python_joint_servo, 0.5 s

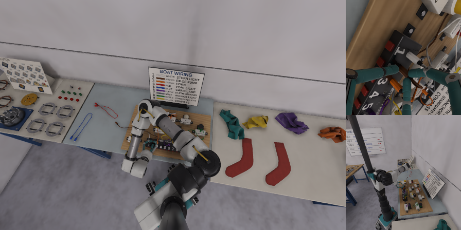R joints 89 -3 -128 115 -117 104 -10, 370 -94 48, 52 -53 -67, 48 -47 74, 18, tips 0 -16 200, 7 12 199, -9 13 200. Torso joints 445. Base. Camera 30 -40 1099, 38 -27 -88, -59 -81 0
arm.servo_j([1.562, -0.049, -2.237, 2.000, -2.048, 1.809, -0.177])
arm.gripper.move(0.018)
arm.move_thumb(0.000, -0.016, 0.200)
arm.move_index(0.007, 0.012, 0.199)
arm.move_middle(-0.009, 0.013, 0.200)
torso.move(0.445)
base.move(0.000, 0.000, 0.000)

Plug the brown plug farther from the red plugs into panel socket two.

arm.servo_j([1.572, -0.030, -2.240, 2.009, -2.053, 1.788, -0.188])
arm.gripper.move(0.004)
arm.move_index(0.004, 0.008, 0.198)
arm.move_middle(-0.006, 0.009, 0.199)
